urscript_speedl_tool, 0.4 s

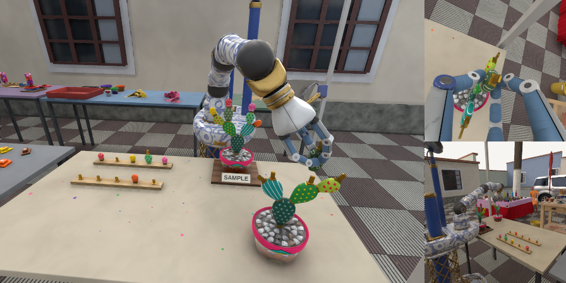R 237 218 403, 60 78 -17, -25 -2 -97, 10, tips 0 -25 146, 5 4 144, -7 5 144. Base. Camera 506, 1 41 91, 100 -2 0

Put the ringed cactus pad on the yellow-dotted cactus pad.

speedl(in_tool([0.000, 0.007, 0.011, 0.03, -0.04, -0.04]), a=5)
rq_move(242)
set_thumb([0.000, 0.000, 0.000])
set_index([0.000, 0.000, 0.000])
set_middle([-0.003, 0.000, 0.003])
set_base([0.000, 0.000, 0.000])
